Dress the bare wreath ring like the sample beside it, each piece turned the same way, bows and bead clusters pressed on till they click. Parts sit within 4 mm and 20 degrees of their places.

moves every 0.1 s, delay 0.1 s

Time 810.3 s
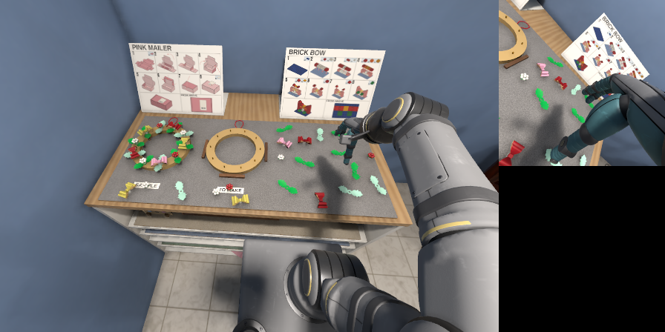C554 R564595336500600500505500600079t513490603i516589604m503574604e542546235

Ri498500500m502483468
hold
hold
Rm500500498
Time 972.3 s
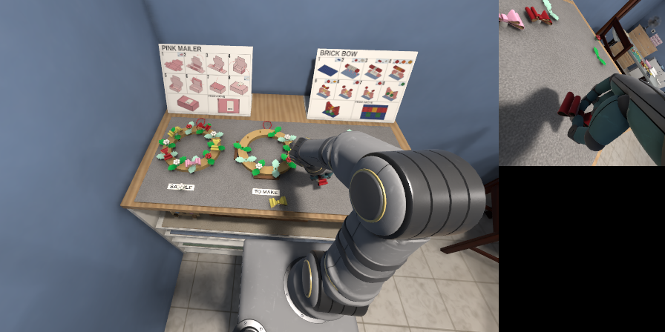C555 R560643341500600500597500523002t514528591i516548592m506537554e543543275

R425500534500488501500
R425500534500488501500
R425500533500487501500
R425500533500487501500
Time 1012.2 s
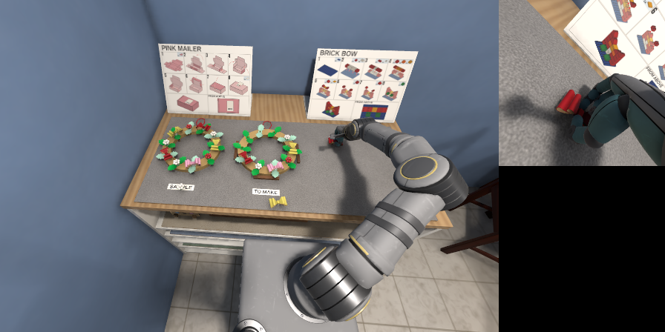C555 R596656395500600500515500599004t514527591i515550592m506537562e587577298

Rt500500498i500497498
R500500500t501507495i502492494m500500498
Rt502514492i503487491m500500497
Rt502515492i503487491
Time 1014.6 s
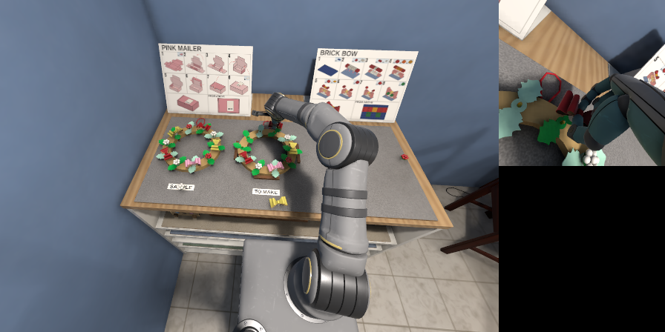C555 R530644407500600500536500593002t514528590i516548592m506537553e549570313

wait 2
R501505499500505500500
R502510499500508500500
R502513499500508500500
R501513499
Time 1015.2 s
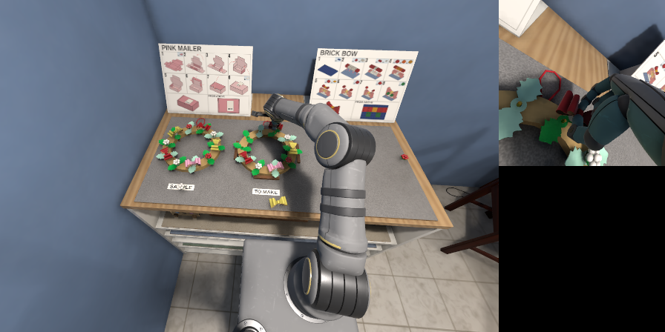C555 R530646407500600500541500591002t514528590i516548592m506537553e549571313

R502511500
R500510500
R500509500
R500508500
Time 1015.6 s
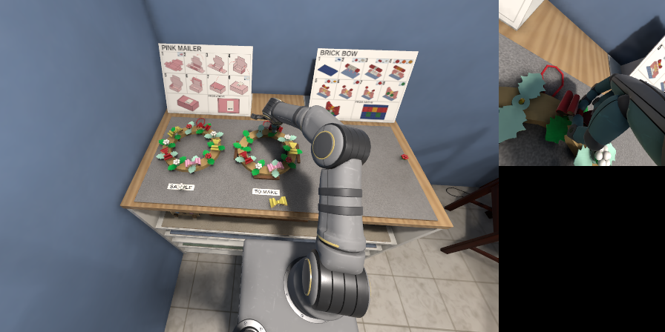C555 R531650407500600500544500590002t514528590i516548592m506537553e547572314

R501507500
R501507500
R501506500
R501507500
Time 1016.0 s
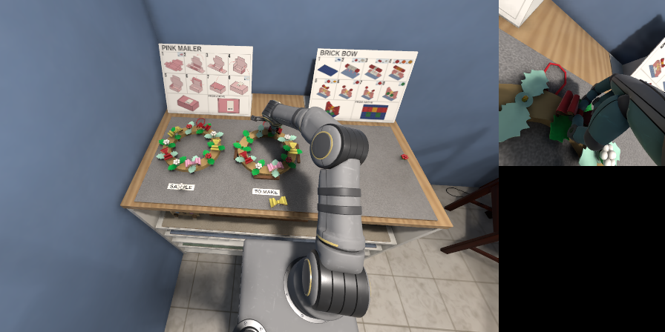C554 R531651407500600501544500590002t514528590i516548592m506537553e547573315

Rt504516491m500501499
hold
hold
R501502500
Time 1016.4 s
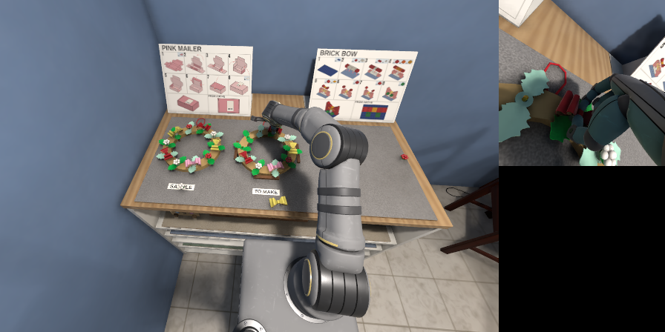C554 R531651408500600501544499590003t515527590i516547591m506538552e547573316

R501499500t502513494i501488493
R501498500t501504498i500496498
Rt500499500i500501500
hold
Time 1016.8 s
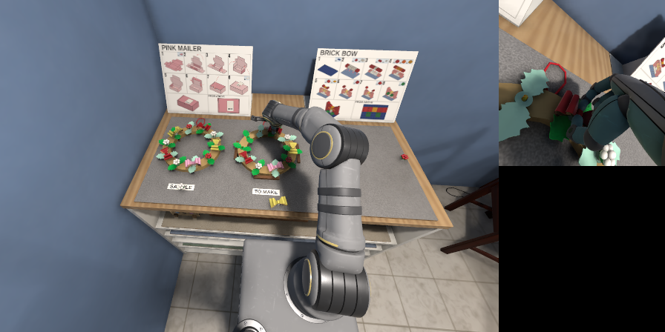C555 R531651407500600500543500590003t515527590i517547591m506538552e547573315

Rt500498500i500502500
Rt500497500i500503500
Rt499495500i499506500m500499502
Ri498506500m500499505
Rt500499500
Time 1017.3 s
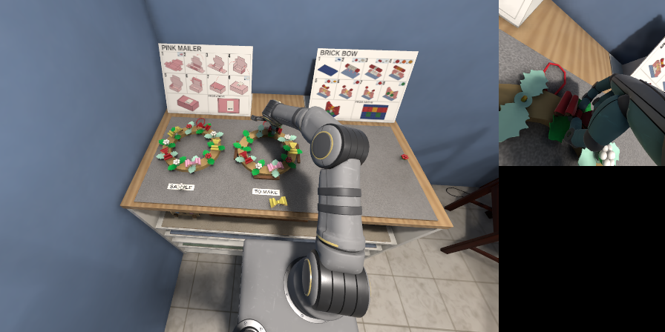C555 R531651407500600500544500590010t514522590i516552591m506537553e547573315

Rt500502500m500500505
Rm500500505
Rm500500505
R501497500
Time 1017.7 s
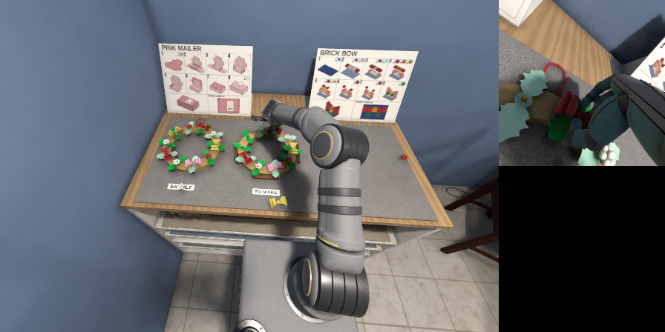C555 R531651407500600500544500590011t514523590i515555591m506537560e547573315

R503486499
R509476498t500497500i500503500
R531475492500501500500t499494500i499506500
R555482486500502500500e528479481
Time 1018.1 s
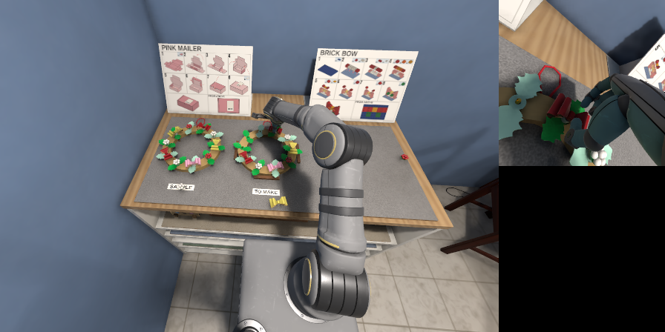C555 R532647407500600500544500590012t514522590i515557591m506537562e548571314

R575491481500503500500e535479477
R583496478500503500500t500498500e536482476
R585499477500503500500e534486476
R585499477500503500500
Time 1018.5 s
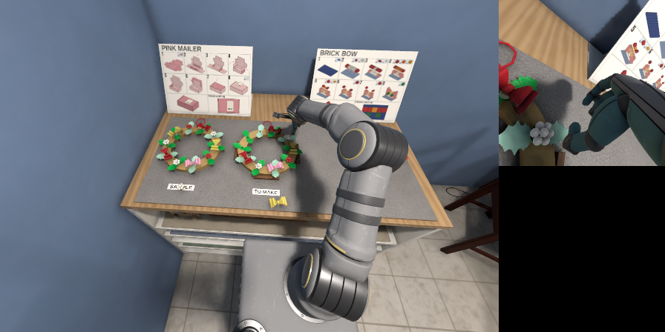C555 R554644401500600500546500589019t513517590i514561591m506537562e557565308

R586500477499503500500
R586500477499503500500
R586500477500503500500
R586500478500503500500
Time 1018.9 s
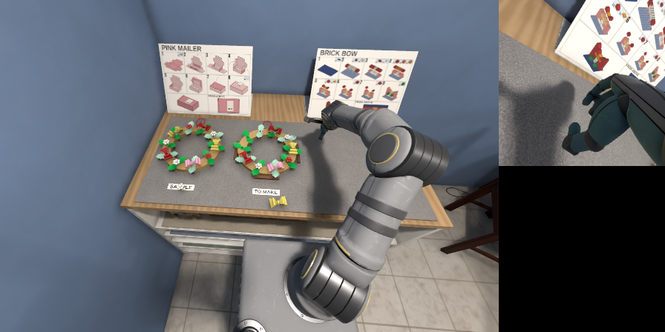C555 R581644394500600500549500587020t513517590i514561591m506537562e567562301

R586500478500503500500e538510481
R586500478500503500500e540515481
R586499477500503500500e540519480
R586499477500503500500e538524482
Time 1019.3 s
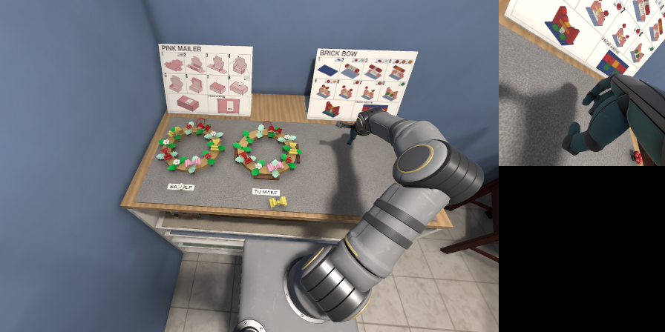C555 R608644388500600500552500586020t513517590i514561591m506537562e578565295

R586500477500503500500e537529484
R586500477500503500500e534534487
R586500477500503500500e531539491
R583501478e526544497
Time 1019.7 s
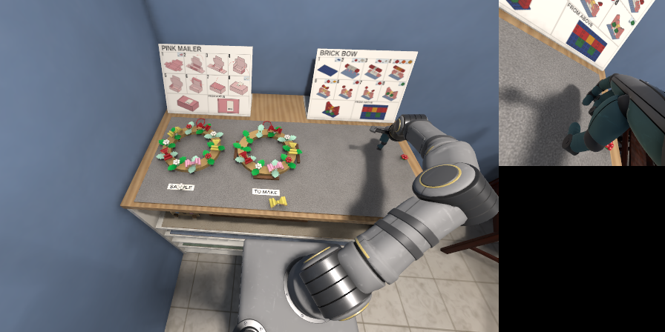C555 R635644381499600500554501584020t513517590i514561591m506537562e590573290

R573505480500502499500e520545503
R559511484500502499500
R538510489
hold
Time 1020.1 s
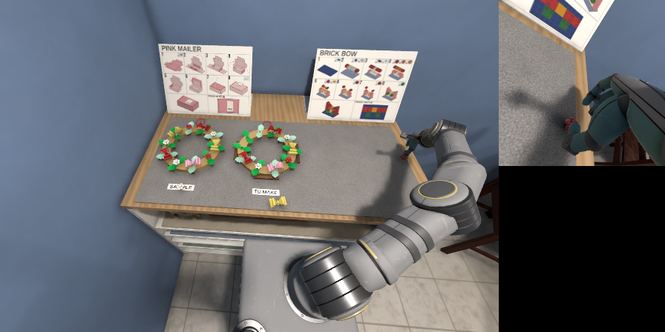C555 R656645375500600500556500583020t513517590i514561591m506537562e598587290

hold
hold
R500500500
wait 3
R498500500
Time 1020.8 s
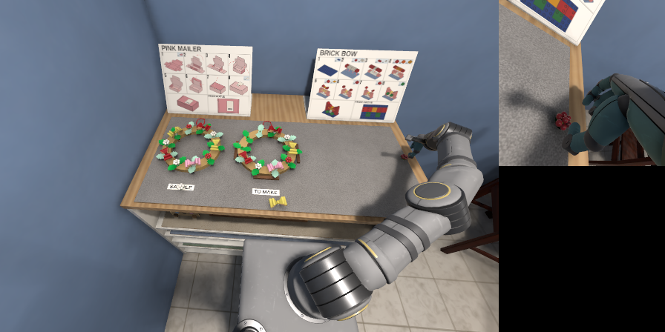C555 R661647374500600500557500582020t513517590i514561591m506537562e598592291

hold
hold
hold
hold
R500509501
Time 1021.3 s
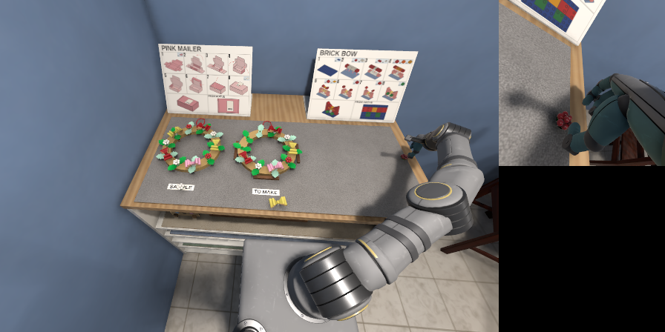C555 R661647374500600500557500582020t513517590i514561591m506537562e598591291

R500518501
R500524501
R500523500
R500519500
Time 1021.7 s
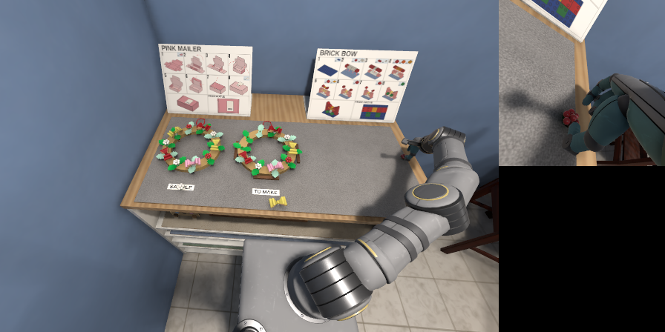C555 R661652374500600500557500582020t513517590i514561591m506537562e599593291

R500514500t500503500i500497500
R499509500t501505500i501495500
hold
Ri501495500
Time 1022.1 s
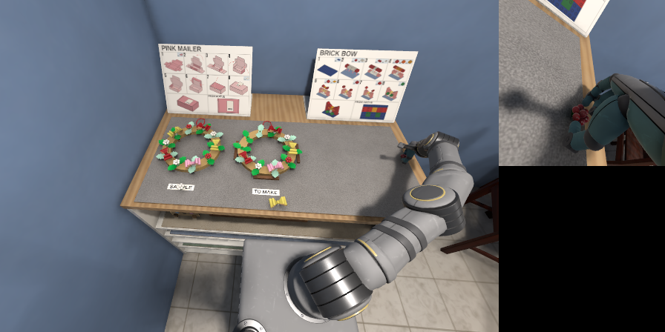C555 R661656374500600500557500582017t514519590i514559591m506537562e599595291

R500500500t500498500i500499500
Rt500500499i500498499m500500499
R500498500t500501499i500498499m500500497
R498488501t500503499i500497499
R493475502500499500500m500500497
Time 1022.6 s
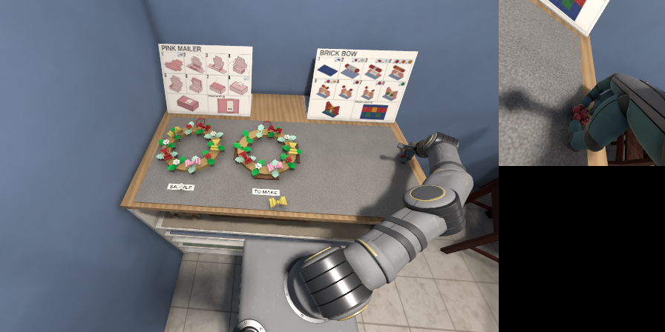C555 R661657374500600500557500582014t514520590i514556591m506537561e599595291

R476464506500496500500t500503499i501496499m500500497
R457461510500492500500t500503500
R438469514500489500500m500500497
R427480517500488500500e487459488
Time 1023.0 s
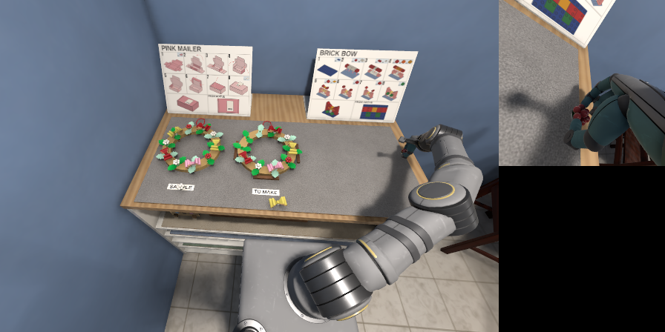C555 R655648375500600500554500584012t514522590i515556591m506537557e598587289

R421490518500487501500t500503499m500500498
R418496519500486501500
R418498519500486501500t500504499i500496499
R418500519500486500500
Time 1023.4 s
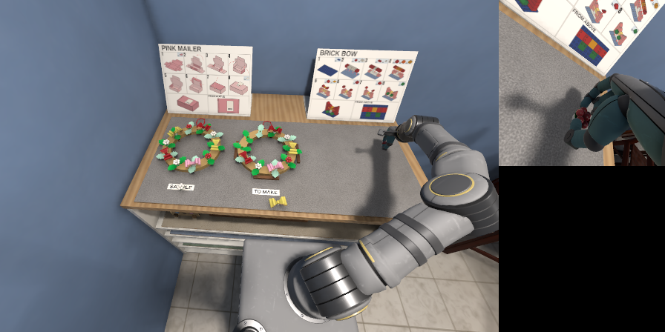C555 R631642381500600500542500591011t514522590i515554591m506537555e593575286

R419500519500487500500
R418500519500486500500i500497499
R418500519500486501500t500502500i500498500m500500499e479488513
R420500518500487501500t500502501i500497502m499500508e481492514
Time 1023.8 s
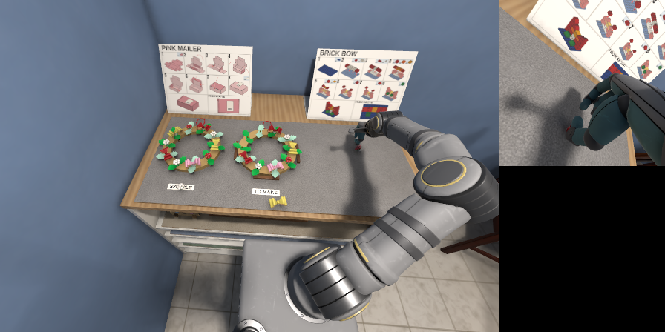C555 R606642387501600500528499596006t514526589i515551590m506537555e586567289

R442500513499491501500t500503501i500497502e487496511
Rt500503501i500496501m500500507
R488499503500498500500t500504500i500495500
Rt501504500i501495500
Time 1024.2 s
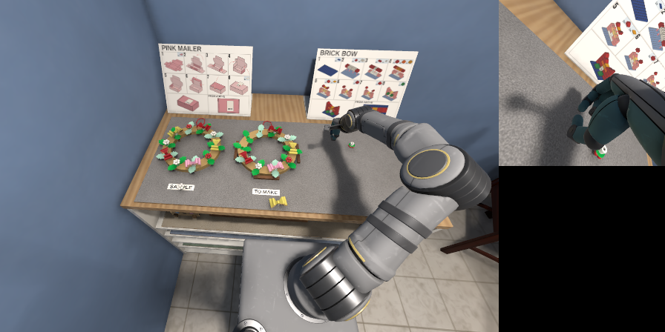C555 R585643391500600500517500599001t514528591i515548592m505536562e581565293

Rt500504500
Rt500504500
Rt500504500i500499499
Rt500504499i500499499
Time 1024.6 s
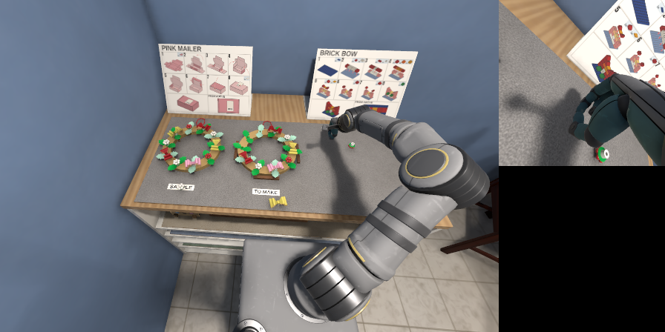C555 R584642392500600500516500599000t515532591i516543592m506537563e581565293

R501499500t500501498i500497498m500500499
R504495499t501501498i501496498m500500498
R508491497m500500497
R514491495m500500497
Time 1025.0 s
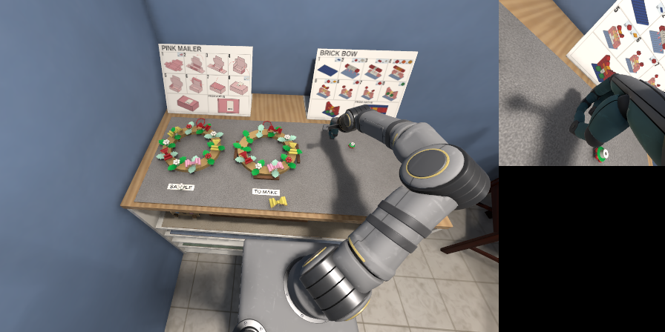C555 R585642391500600500516500599000t515533590i516542591m506537561e581565293

R518494493t500502499m500500497
R515497495i500498499
R510499497
Rm500500499
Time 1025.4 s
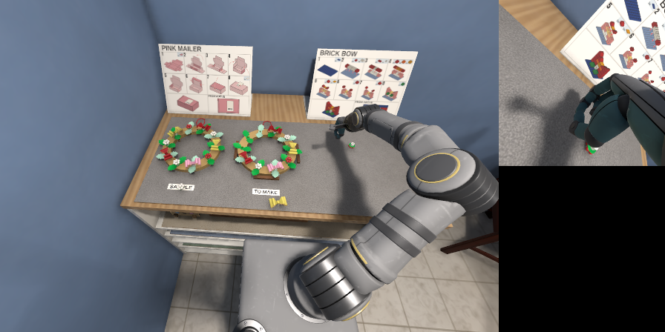C555 R590640390500600500516500599000t515533590i517542591m506537558e583565290

hold
hold
R507501499499507495500t500501499i500499499
R514501499497515490500t500497500i500504500m500500501
R522500500495523485500t499488501i498515501m500500502
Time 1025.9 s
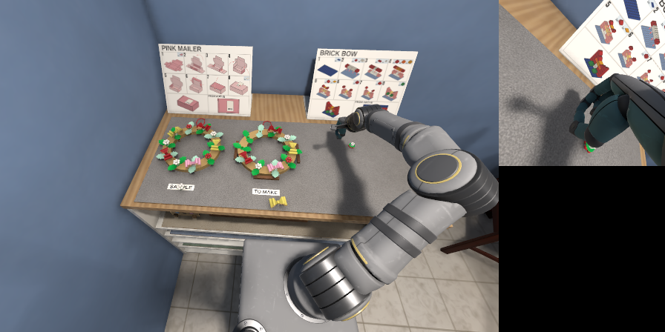C555 R590640390500600500516500599000t515533590i516542591m506537557e583565290

R528499501493529482500t499484500i497520500m500500505
R532498502491532480500t499486501i497517500
R534500502490534479500t499491501e477517535
R534504502488533480500t500496500
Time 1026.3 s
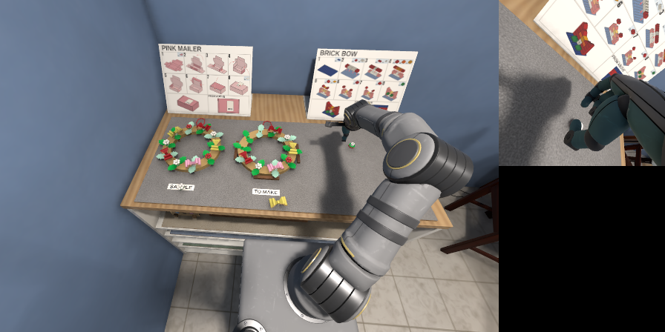C555 R597641389514599492539502592013t514521590i514558592m506537561e572562298

R533509502487532482500
R527518502487528485500
R520525501488523488500
R511522500492515492500
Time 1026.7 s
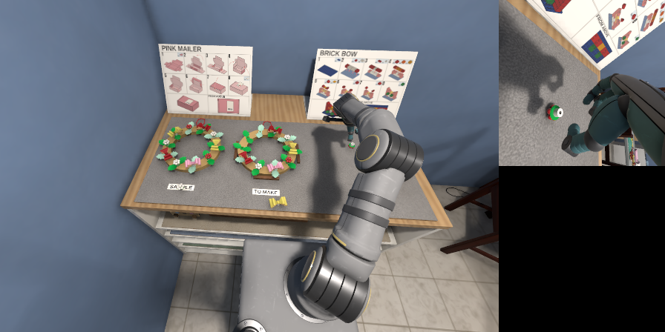C555 R610643389528591470572501569022t513515591i513564592m506537562e568573310

hold
hold
R501501499
hold
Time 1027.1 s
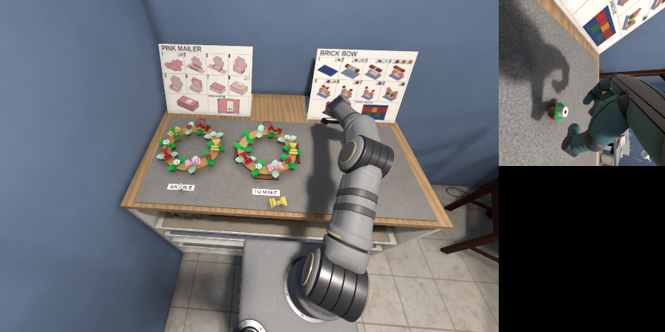C555 R613648389530587460580500559022t514515590i513564592m506537562e566583316

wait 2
R500500500500501500500
R501500500
hold
R501500499
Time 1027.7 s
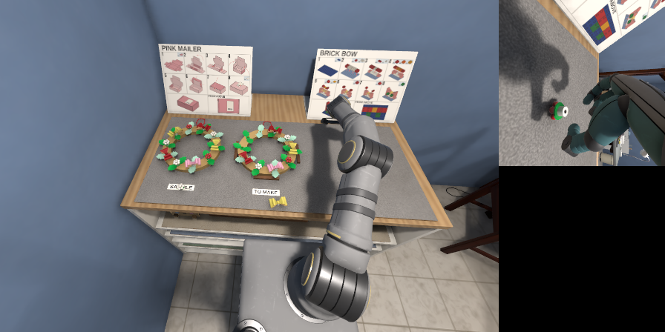C555 R613648389529587460581500559022t514515590i513564592m506537562e566584316

hold
hold
hold
R500505500500495500500
R500510500500491500500
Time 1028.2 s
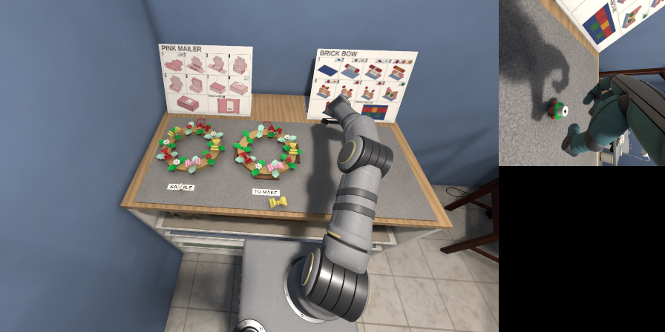C555 R613648389529587460581500559022t514515590i513564592m506537562e566584316

R500514499500487500500
R500516499500487500500
R500517499500490500500
R500517500
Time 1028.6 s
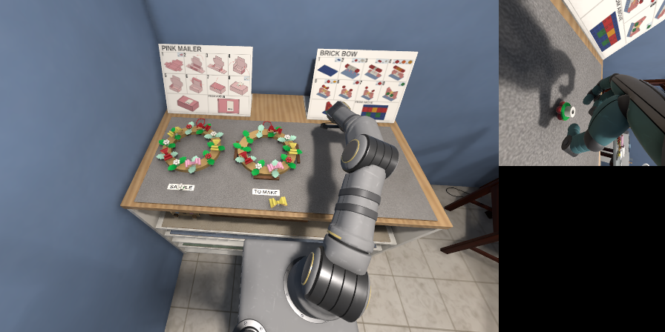C555 R613652389534587463574500567022t514515590i513564592m506537562e567581315

R500515500
R500513500
R500508500
hold
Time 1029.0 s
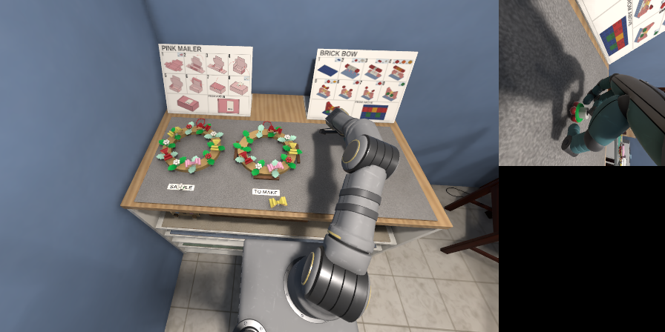C555 R613657389536587465571500571022t514515590i513564592m506537562e567582315

hold
Rt500503500i500497500
Rt501505500i501495500
Ri501495500
Ri501495500
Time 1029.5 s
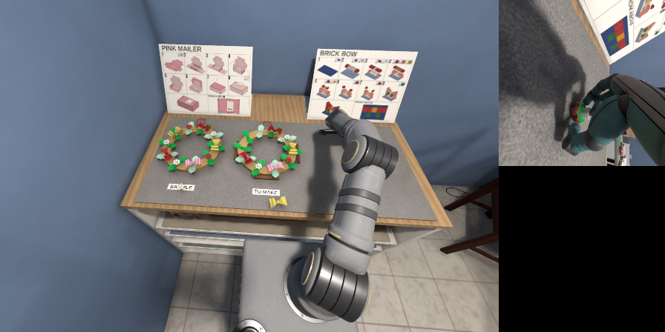C555 R613657389536587465570499571019t514517590i514561592m506537561e567582315

Rt500502500i500495500
Rt499497500i500495500
Rt500498500i500499500
Rt500502499i501498498m499500500
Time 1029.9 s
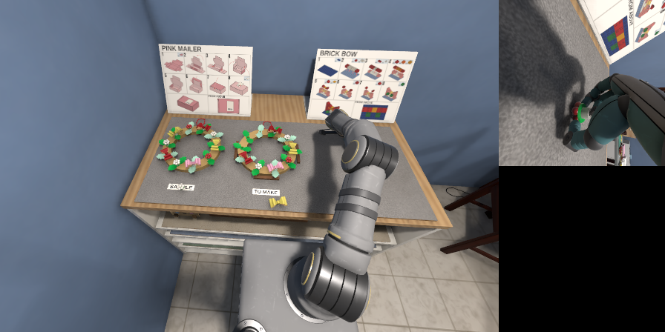C555 R613657389536587465570499571015t514519591i514556592m506537561e567582315

Ri501497498m500500497
Rt500504499i501496498
Rt500503499i500496499
Rm500500497
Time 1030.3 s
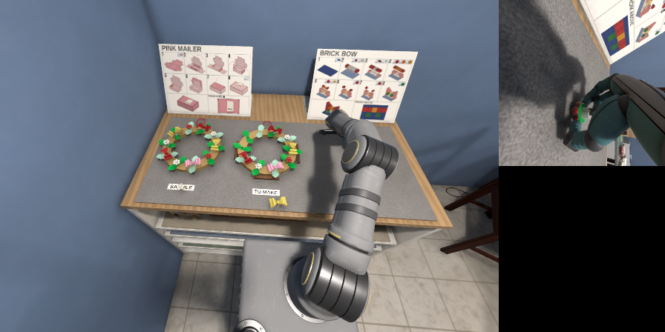C555 R613658389536587465570500571013t514520590i515556591m505537558e567582315

hold
hold
R500497500m500501498
R500493500
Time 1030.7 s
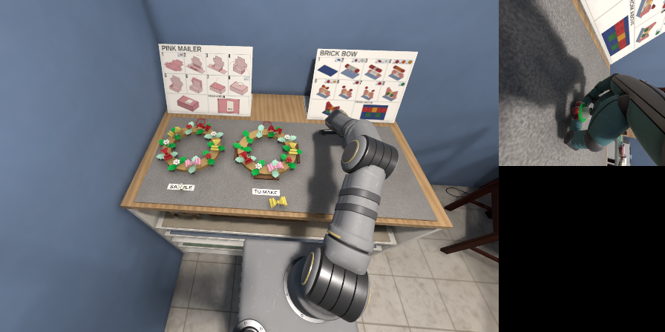C555 R613658389536587465570500571012t514521590i514556591m505537556e567582315

R500487500
R500482500500500501500t500501500
R500479499503500503500t500500499i500497499m500499501
R501478498507500507500m500499502
